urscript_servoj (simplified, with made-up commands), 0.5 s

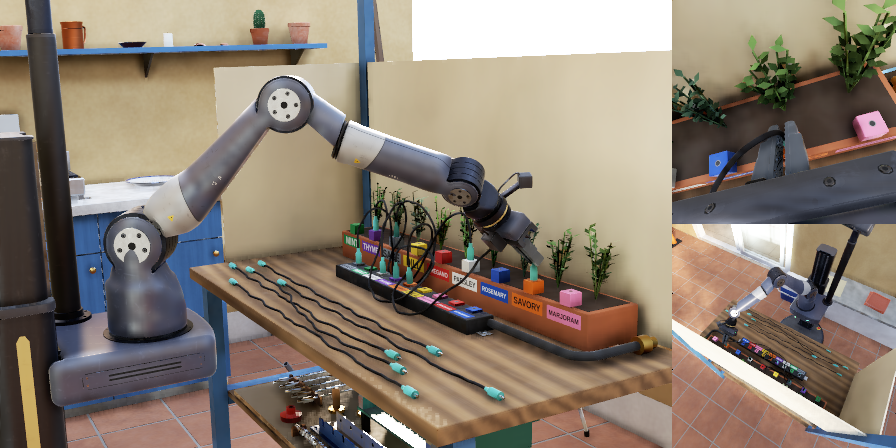R joints 30 54 56 39 35 -56, 723 -295 138, 71 0 -70, 0 -100 0, 6. Torso joints 491. Base. Camera -289 -1505 505, 44 88 -19, 89 -45 -4
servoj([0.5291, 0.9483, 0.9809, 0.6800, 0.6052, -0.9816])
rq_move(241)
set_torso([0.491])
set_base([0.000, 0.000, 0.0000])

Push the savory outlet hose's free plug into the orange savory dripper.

servoj([0.5282, 0.9442, 0.9816, 0.6705, 0.6078, -0.9729])
rq_move(208)
set_torso([0.492])
set_base([0.000, 0.000, 0.0003])
